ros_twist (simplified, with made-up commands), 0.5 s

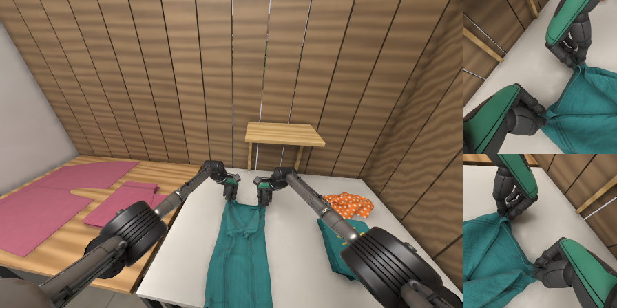R 625 -47 834, -26 1 -97, 86 46 -23, 0, tips 15 42 125, 22 54 127, 2 48 126, -13 47 122, -28 49 109. L 632 99 835, -25 0 -97, -85 48 22, 0, tips 14 -39 125, 22 -52 126, 1 -50 126, -13 -47 122, -27 -49 109. Base. Camera 118 14 1392, 85 13 -50, 15 -99 -1

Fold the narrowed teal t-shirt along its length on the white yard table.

right_twist: {linear: {x: 0.004, y: 0.001, z: -0.011}, angular: {x: 0.03, y: -0.09, z: 0.00}}
right_gripper: {position: 0.024}
right_thumb: {thumb_x: -0.011, thumb_y: -0.109, thumb_z: 0.044}
right_index: {index_x: 0.005, index_y: 0.075, index_z: 0.021}
right_middle: {middle_x: -0.002, middle_y: 0.062, middle_z: 0.012}
right_ring: {ring_x: 0.000, ring_y: 0.036, ring_z: 0.000}
right_little: {little_x: 0.000, little_y: 0.031, little_z: 0.000}
left_twist: {linear: {x: 0.004, y: -0.001, z: -0.013}, angular: {x: -0.02, y: -0.06, z: 0.00}}
left_gripper: {position: 0.023}
left_thumb: {thumb_x: -0.011, thumb_y: 0.108, thumb_z: 0.043}
left_index: {index_x: 0.005, index_y: -0.083, index_z: 0.022}
left_middle: {middle_x: -0.002, middle_y: -0.058, middle_z: 0.012}
left_ring: {ring_x: 0.000, ring_y: -0.035, ring_z: 0.000}
left_little: {little_x: -0.002, little_y: -0.036, little_z: 0.002}
cmd_vel: {linear: {x: 0.000, y: 0.000}, angular: {z: 0.000}}
